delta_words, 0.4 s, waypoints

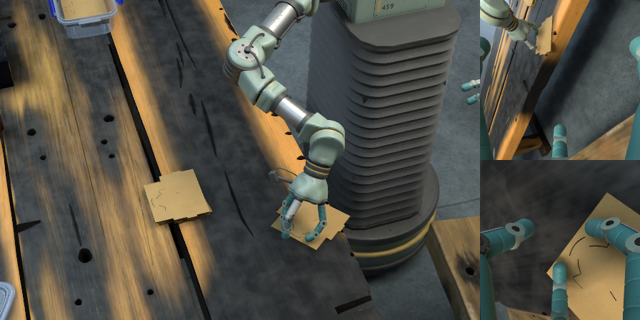R 113 1454 1263, -32 84 -44, 49 55 68, 60, tips 0 -38 146, 33 19 147, -33 19 147. L 564 1267 1491, -86 49 -13, 11 44 89, 142, tips 0 82 147, 71 -41 147, -71 -41 147. Camera 1482, -1 69 72, 100 1 0

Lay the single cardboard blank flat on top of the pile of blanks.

R right 5 down 1 away 7 tipaway 0 close 1t500500500i500499499m501499499 L right 0 tipaway 0
